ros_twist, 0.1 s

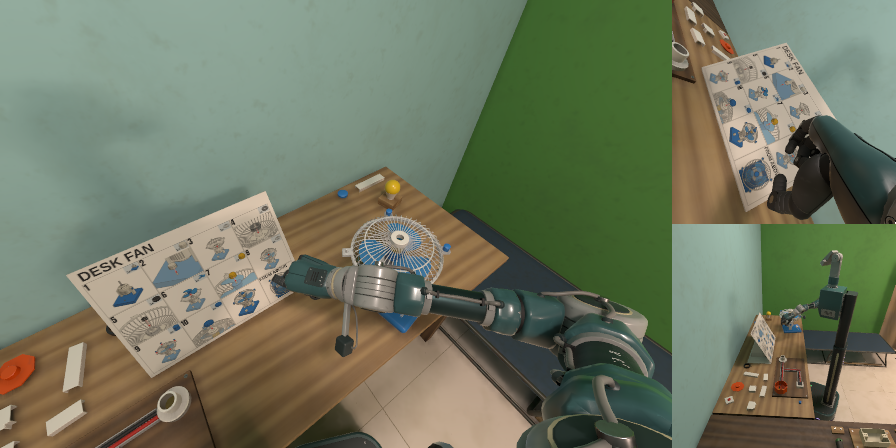R 435 16 167, 40 23 -89, 35 86 38, 17, tips 17 24 107, 17 69 108, 6 43 74, -10 40 66, -21 39 60. Base. Camera 129 -19 723, 65 -12 -75, -19 -98 0

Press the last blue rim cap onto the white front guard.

twist: {linear: {x: -0.054, y: 0.054, z: -0.076}, angular: {x: -0.09, y: -0.01, z: 0.22}}
gripper: {position: 0.017}
thumb: {thumb_x: 0.000, thumb_y: 0.000, thumb_z: 0.000}
index: {index_x: 0.000, index_y: 0.000, index_z: 0.000}
middle: {middle_x: 0.000, middle_y: 0.000, middle_z: 0.000}
ring: {ring_x: 0.000, ring_y: 0.000, ring_z: 0.000}
little: {little_x: 0.000, little_y: 0.000, little_z: 0.000}
cmd_vel: {linear: {x: 0.000, y: 0.000}, angular: {z: 0.00}}
